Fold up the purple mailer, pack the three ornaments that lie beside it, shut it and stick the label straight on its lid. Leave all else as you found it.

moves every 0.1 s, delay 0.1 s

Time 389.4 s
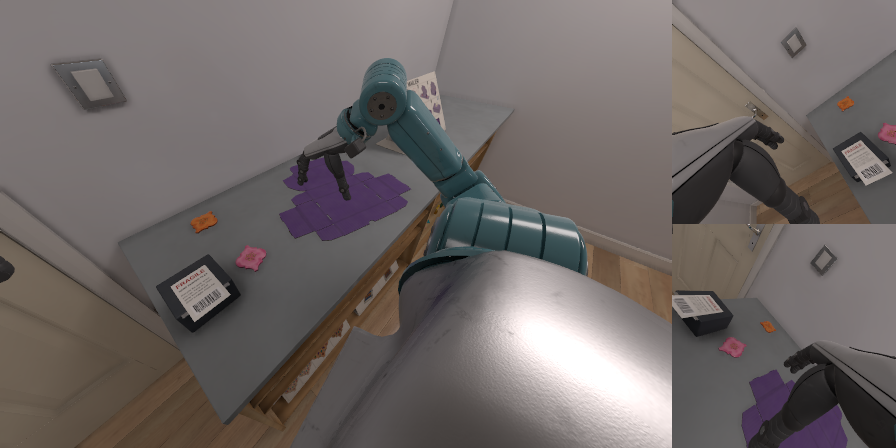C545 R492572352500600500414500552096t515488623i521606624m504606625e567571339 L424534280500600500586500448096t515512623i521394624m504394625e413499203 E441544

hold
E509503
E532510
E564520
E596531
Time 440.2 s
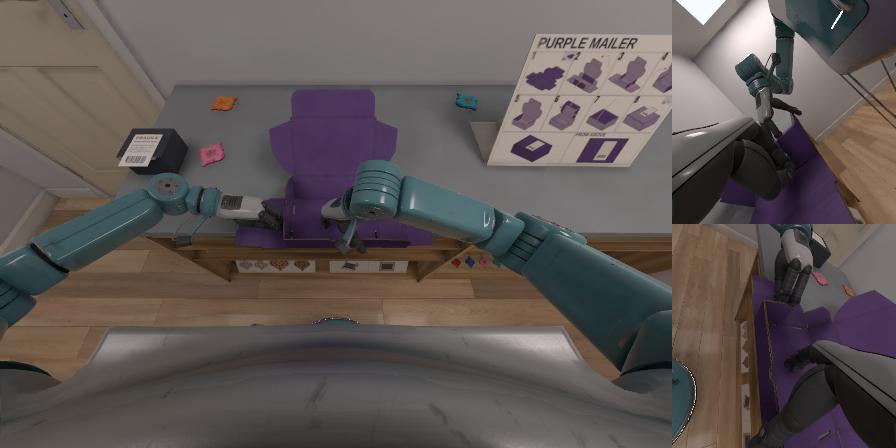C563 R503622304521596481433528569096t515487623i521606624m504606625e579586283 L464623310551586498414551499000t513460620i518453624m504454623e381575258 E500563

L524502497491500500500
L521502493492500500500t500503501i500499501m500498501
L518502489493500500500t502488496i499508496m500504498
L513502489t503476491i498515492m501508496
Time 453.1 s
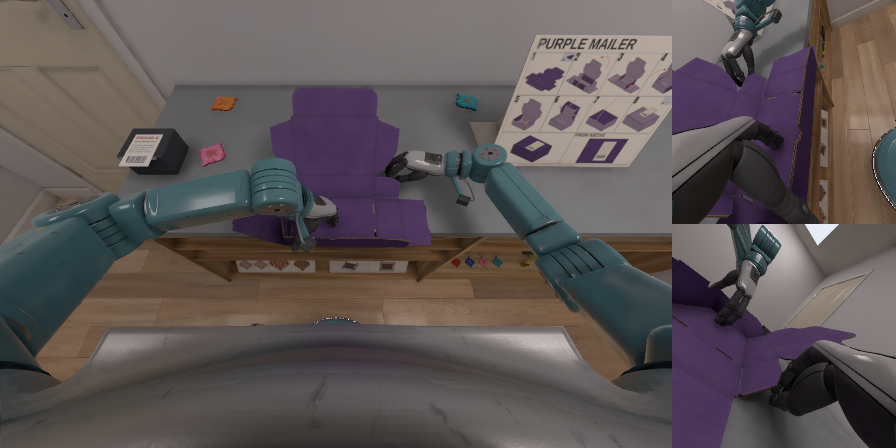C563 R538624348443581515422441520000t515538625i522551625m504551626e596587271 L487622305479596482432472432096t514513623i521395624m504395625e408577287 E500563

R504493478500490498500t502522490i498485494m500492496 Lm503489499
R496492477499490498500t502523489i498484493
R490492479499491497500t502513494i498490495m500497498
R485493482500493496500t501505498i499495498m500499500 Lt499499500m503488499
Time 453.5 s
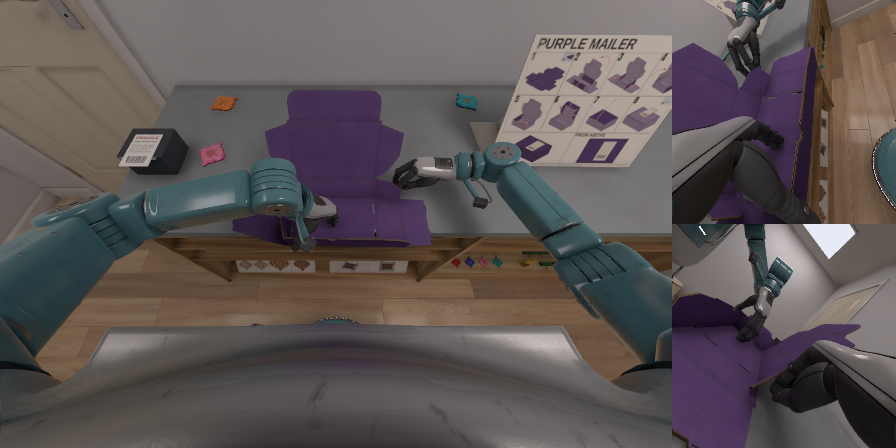C563 R540621338443582507418443508000t514544623i522550625m504548624e601585269 L486622305479596482432472432096t516512623i521395624m504395625e408577287 E500563

R481494484500494496500t501500500i502499500m500501501
R478496488502496496500 Lt499498500
R475499492504498497500t501500499m500501500 Lt500498500
R473503495506500498500 Lt500498500m503487498
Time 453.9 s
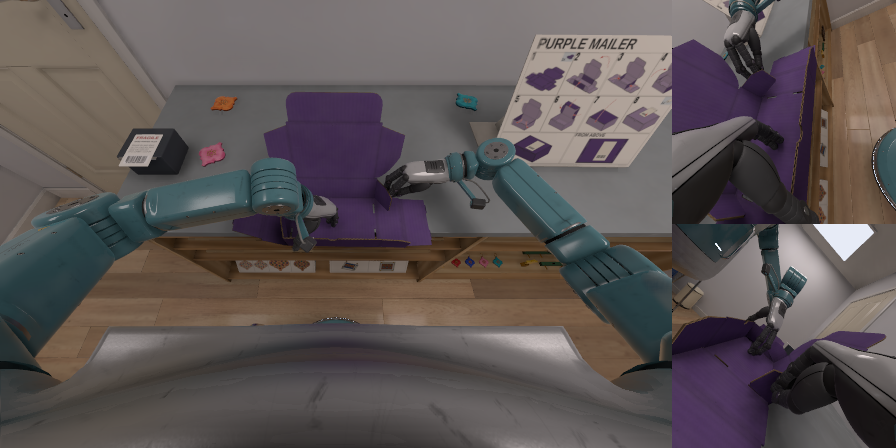C563 R533618331448586503414448501000t514542624i522551626m504548625e602585267 L486622305479596482432472432096t515511623i521395624m504395625e408577286 E500563

R474507499509500499500e494506499 Lt500498500
R476509503510500500500t500502499 Lt500498500
R481511506508500500500
R485511507504500500500 Lm502487498
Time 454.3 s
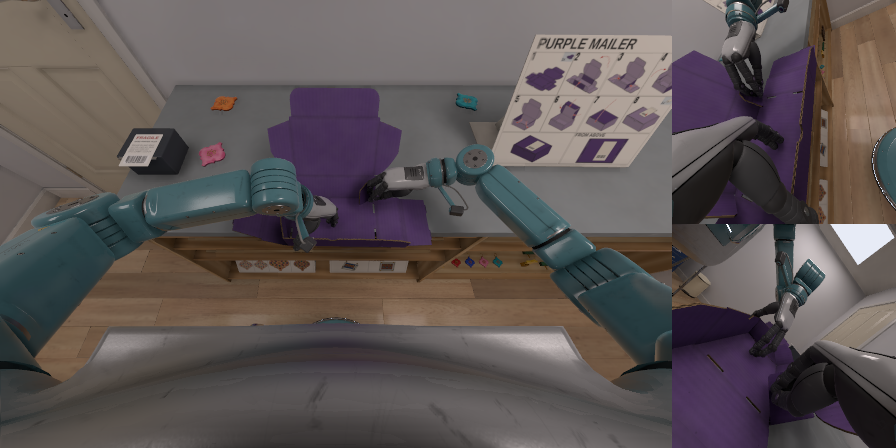C563 R523620330450586511413450495000t515541623i522551626m504548624e600587267 L486622305479596482432472432096t516509623i521395624m504395625e408577287 E500563

R488509509m500501501
R497503506
R509495498498500500500 Lm503486498
R523489494493500500500
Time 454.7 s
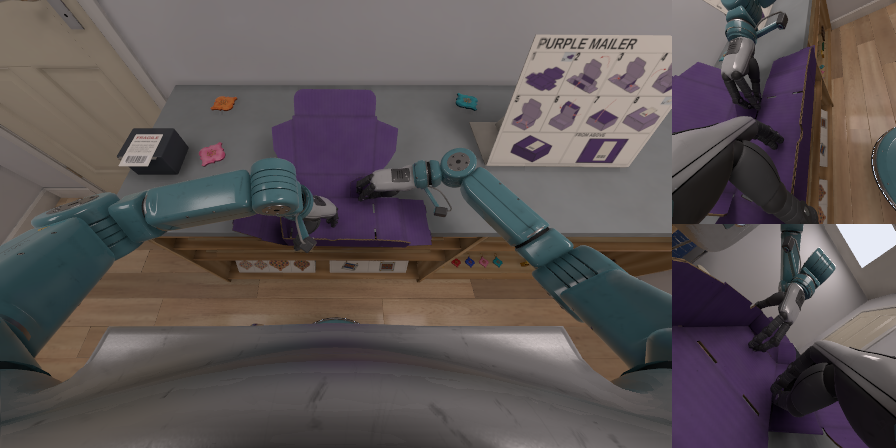C563 R517623333450585516413451493000t514541623i522551626m504549625e596589269 L486622305479596482432472432096t516508623i521395624m504394625e408577286 E500563

R534486494489500500500i500498499
R542484498488500501500
R547481504491500502500t501503500
R539484505495500503500 Lt499499500
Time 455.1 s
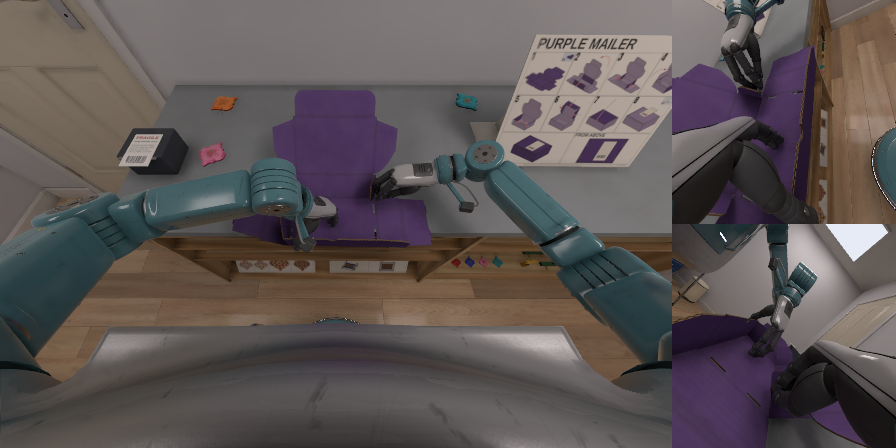C563 R530617330450586505414450499000t514541623i522550625m504549625e603585267 L486622305479596482432472432096t516508623i521395624m504394625e408577287 E500563

R520492504
Ri499498499
Lm503485498
hold
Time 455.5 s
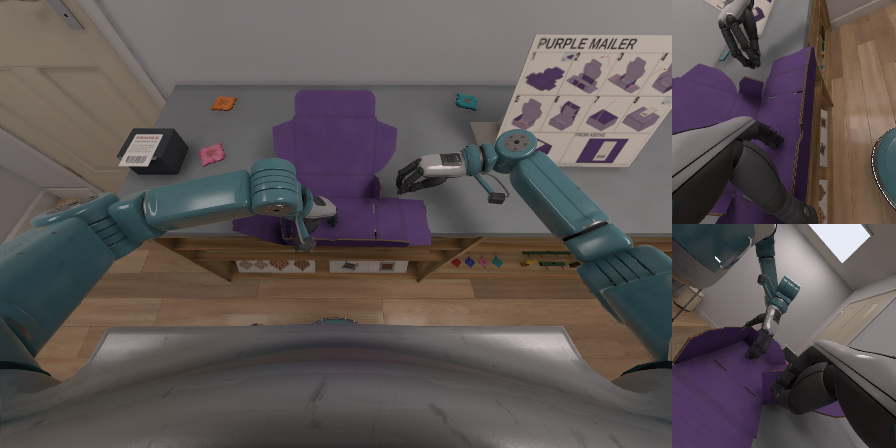C563 R540613331447585502415447501000t514542624i522551625m504549625e606582267 L486622305479596482432472432096t516507623i521395624m504394625e408577286 E500563

hold
hold
R500502501
hold
hold
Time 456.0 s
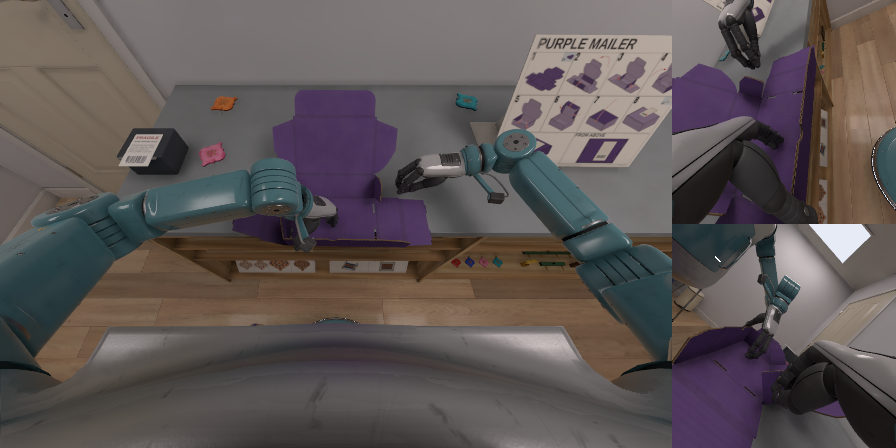C563 R540613331448585502415448501000t514542624i522551625m504549625e606582267 L486622305479596482432472432096t516507623i521395624m504394625e408577287 E500563

hold
R510506483499500502500e512498484
R519511464500500504500t500502499 Lm503485498
R524514455500500505500
R520514455500499505500
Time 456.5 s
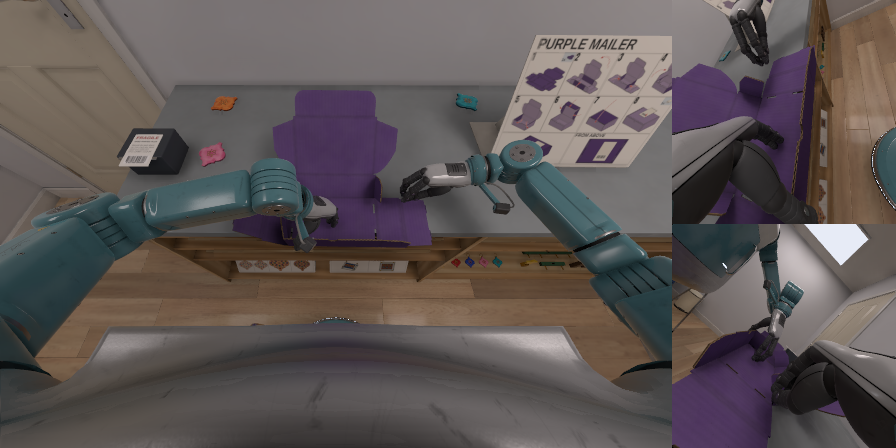C563 R544615324445584502416445502000t514542624i522551625m504549625e611582260 L486622305479596482432472432096t516507623i521395624m504394625e408577286 E500563

R512513454 Lm503485498
R505512452499500502500e518489461
R500511451e517486463
R497511453e514486467
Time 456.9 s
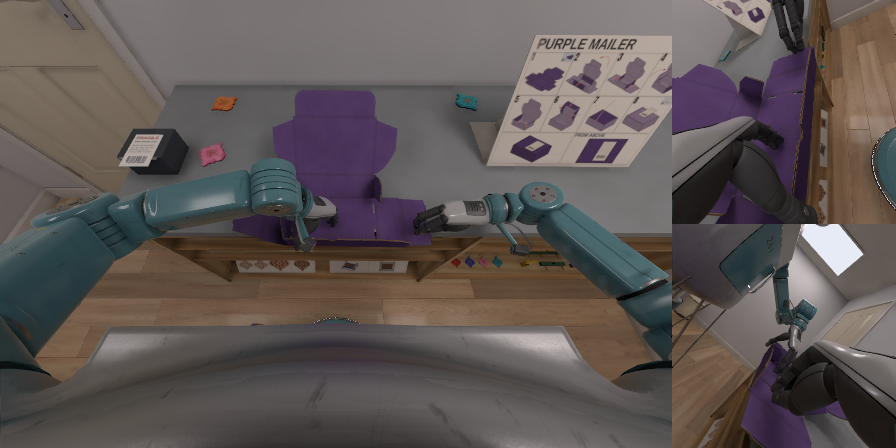C563 R549620304442581502419442501000t514542623i522551625m504549625e619579242 L486622305479596482432472432096t516507623i521395624m504394625e408577286 E500563

R486508463500499500500
R474506477 Lm503484498
R469505494
R473504507
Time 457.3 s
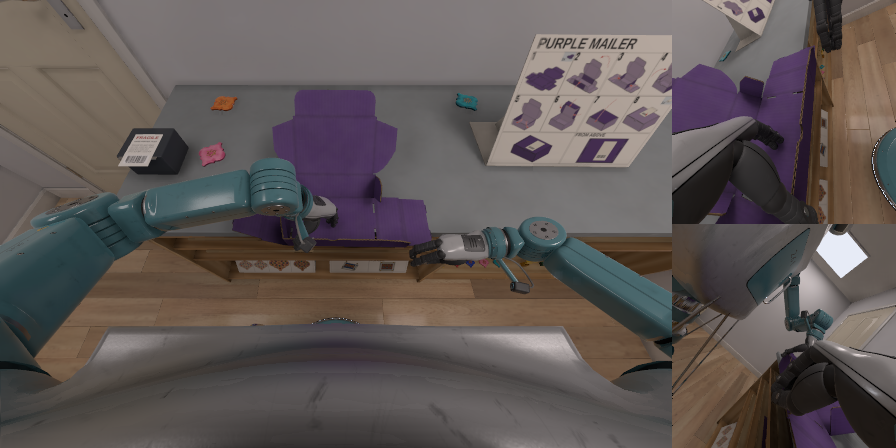C563 R545623289442581502419442501000t514542623i522551625m504549625e622576232 L486622305479596482432472432096t516507623i521395624m504394625e408576287 E500563

R491501516
R507498520 Lm503484497
R511496524
R505496526500500498500 Lm503484496
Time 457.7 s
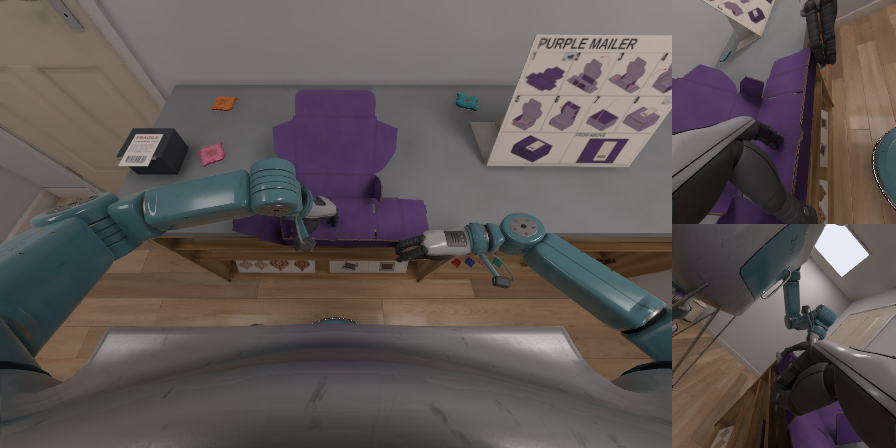C563 R538624292441581501419441501000t514542623i522551625m504549625e619580236 L486621305479596482432473432096t516507623i521395624m504394626e408576287 E500563

R498496527500500497500 Lt500503501
R493496526500500496500 Lt500504500m503483496
R487496524499501496500e493502523 Lt500504500
R483497521499501495500
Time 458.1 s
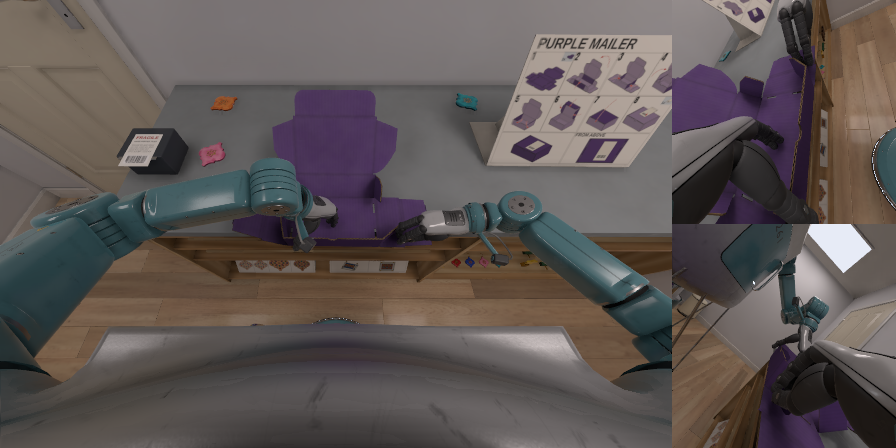C563 R538622303444583501417444501000t514542623i522551625m504549625e616582244 L486622305479596482432472432096t515510623i521395624m504394625e408576287 E500563

R479499516498500496500
R475500511496500497500
R473501505493500498500
R474503501491500499500
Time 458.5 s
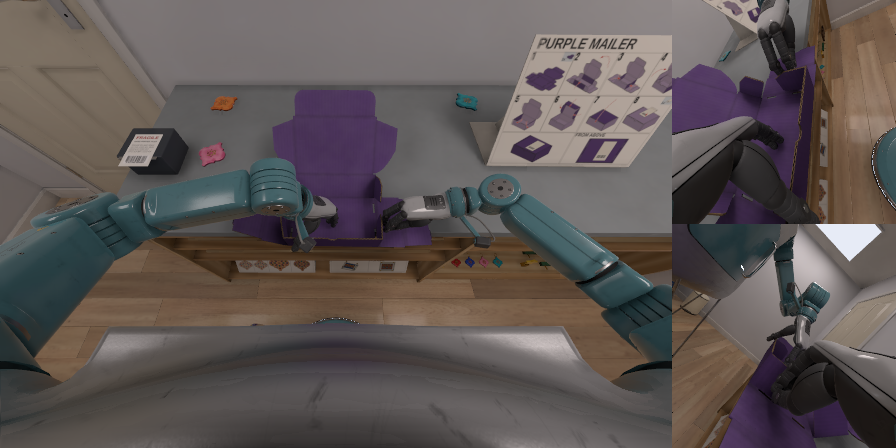C563 R529621309449586498414449503000t514542623i522551625m504549625e611584253 L486622305479596482432472432096t515513623i521395624m504394625e408576287 E500563

R476505496491500500500 Lm503483496
R479505492492500500500
R484505490495500500500i500499500
R491504491
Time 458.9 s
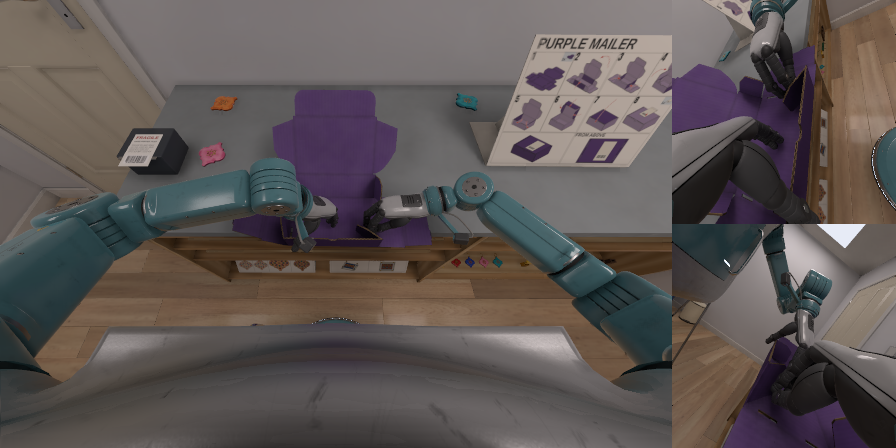C563 R519622307450586488413451509000t514541623i521550625m504549625e606587258 L486622305479596482432472432096t515513623i521395624m504394625e408576286 E500563

R503501500501500501500t501502499
R515497510504500500500 Lt500499500
R529494513509500500500
R540492510512500501500
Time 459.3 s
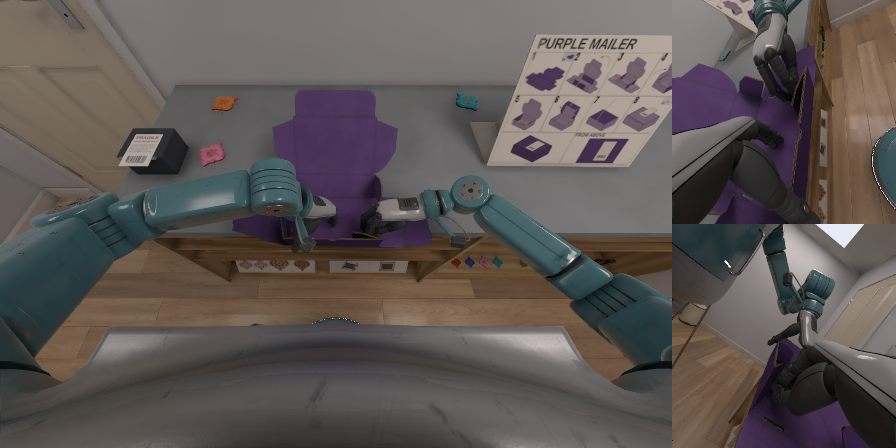C563 R518623306450586488414450509000t514542623i522551626m504549625e606587257 L486622305479596482432472432096t515513623i521395624m504393625e408576287 E500563

R547487501510500502500
R546484496506500502500e527477479
R529489496i500498499 Lt499500500
R511497499
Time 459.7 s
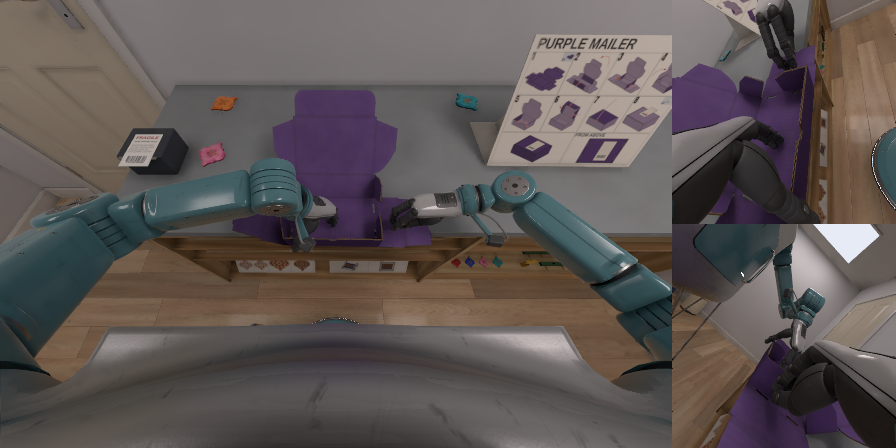C563 R537617308448586501414448501000t514541623i522551626m504549625e616581250 L486622305479596482432472432096t516512623i521395624m504393625e408577286 E500563

hold
R500501501500500500500 Lt499499500
Lt500498500
hold
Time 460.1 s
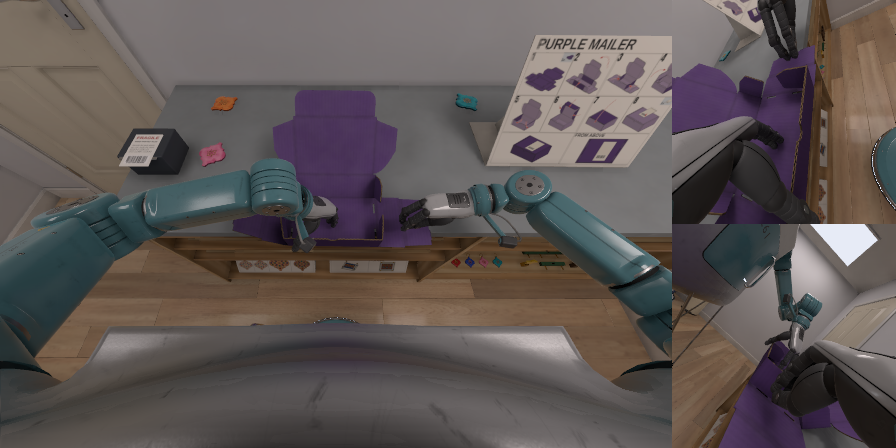C563 R540616308448585501415448501000t514541623i522551625m504549625e617579249 L486622305479596482432472432096t515512623i521395624m504393625e408577286 E500563

Lt500498500
Lt500497500m503484497
Lt500496501
hold
R501499501501501501500
R503491498508504502500t500496501i500505501m500506501 L500511498495502502500
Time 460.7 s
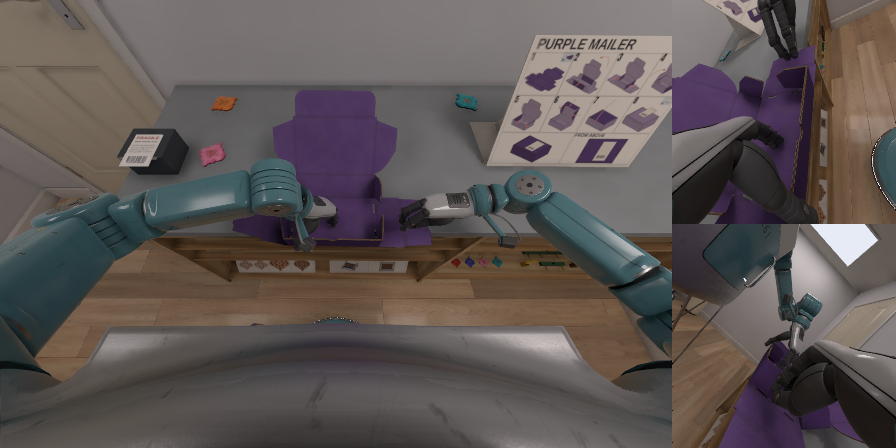C563 R540616308448585501415448501000t514541623i522551625m504549625e617579249 L486622305479596482432472432096t516508623i521395624m504393625e408577286 E500563

R505483495514506503500t500486501i500515501m500514501 L499511499495503502500t499499500
R504480494517507503500t500480501i500518501m500517500 L499510499495503503500
R502482495518507502500t501484500i499517499 L499510499495503503500
R498486498518506498500t501491500i499510499m500511499 L499511499495503503500
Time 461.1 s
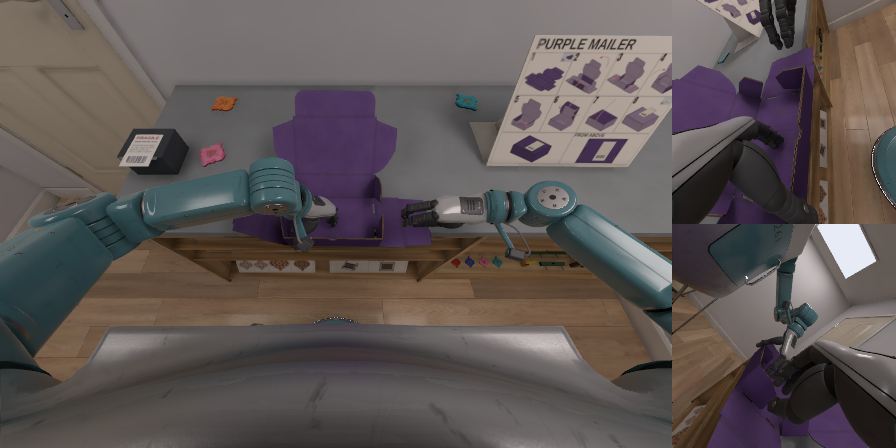C563 R541609306446581523416445497023t514527624i522566626m504564625e622575240 L486622305479596482430472434096t516507623i521395624m504394625e407576286 E500563

R493491502517506494500m500507500 L499511499495503503500
R490495505516506491500 L498511500495504503500
R488498506515505489500 Lt498499500
R487500507514505488500 L498511500495503503500t497499500
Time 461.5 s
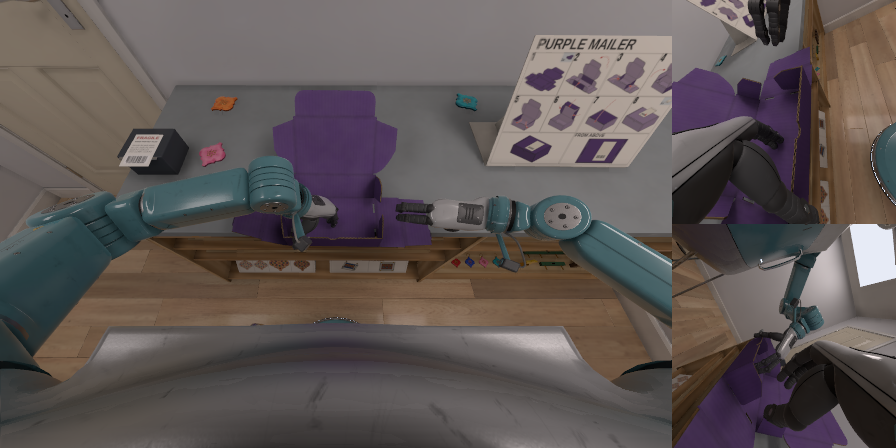C563 R539605308457577547411455492036t515521624i521573625m504572625e625571235 L486622305478596483428472437096t517507623i521395624m504394625e407576287 E500563

R485501507513505487500 L498511500495503503500
R484501508512504487500 L498511500495504503500
R484502509513505486500 L498511500t496499500
R485503511513506486500 L498511500495503503500
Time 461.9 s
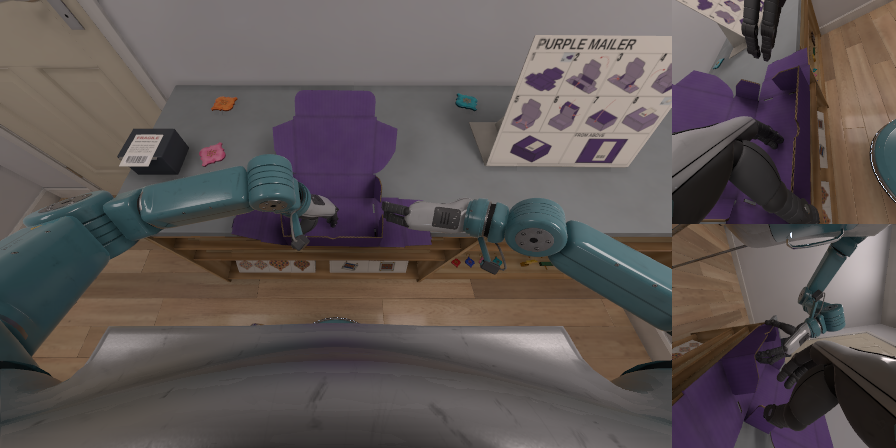C563 R533605311475573563404474491037t515521624i521573625m504572625e624572239 L486622306478596484426472439096t517508623i521395624m504394625e407576287 E500563

R486504512513506486500 L498511501495503503500
R487508514512505486500 L498511501495504503500t495498500
R488512517510505488500 L497511501m502483497
R492517521507503492500 L497511501496503503500
